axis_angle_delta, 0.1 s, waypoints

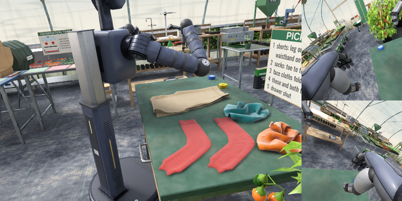R 559 -153 1112, 22 27 -94, 88 36 31, 50, tips 15 14 124, 22 80 125, 4 79 125, -12 80 122, -28 82 109. L 560 149 1112, 22 -28 -94, -88 36 -31, 50, tips 15 -14 124, 21 -79 125, 4 -80 125, -13 -80 122, -28 -82 109. Base. Camera -632 -952 1317, 66 65 -38, 67 -73 -9

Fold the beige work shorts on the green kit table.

right position: 0.0 0.0 0.0; rotation: -0.25 0.97 -0.02 0.2; thumb: 0.0 0.0 0.0; index: 0.0 0.0 0.0; middle: 0.0 0.0 0.0; ring: 0.0 0.0 0.0
left position: 0.0 -0.1 0.1; rotation: 0.32 -0.95 0.02 0.2; thumb: 0.0 0.0 0.0; index: 0.0 0.0 0.0; middle: 0.0 0.0 0.0; ring: 0.0 0.0 0.0; little: 0.0 0.1 0.0
base: 0.0 0.0 -7.2
